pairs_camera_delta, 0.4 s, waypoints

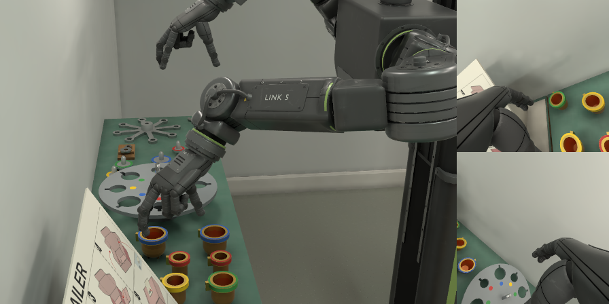R -73 -167 1132, 0 92 39, -99 5 -12, 81, tips 13 -11 103, 20 89 104, 5 90 105, -9 34 56, -18 33 50. L -88 105 956, 0 92 39, 84 -21 50, 81, tips 13 11 103, 20 -89 104, 6 -90 105, -9 -34 56, -18 -33 50. Base. Camera 1419, 1 -92 -39

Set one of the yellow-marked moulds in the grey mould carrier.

R: position x=+0 y=+6 z=+25 rotation rx=+0.1 ry=-3.4 rz=-1.5 grip=-12 thumb thumb_x=+0 thumb_y=+10 thumb_z=+1 index index_x=+0 index_y=-13 index_z=+1 middle middle_x=+0 middle_y=-10 middle_z=+0 ring ring_x=+0 ring_y=+0 ring_z=+0 little little_x=+0 little_y=+0 little_z=+0 | L: position x=+0 y=+17 z=+8 grip=-12 thumb thumb_x=+0 thumb_y=-10 thumb_z=+1 index index_x=+0 index_y=+13 index_z=+1 middle middle_x=+0 middle_y=+10 middle_z=+0 ring ring_x=+0 ring_y=+0 ring_z=+0 little little_x=+0 little_y=+0 little_z=+0 | base forward=+0 left=+0 turn_left=+0.0
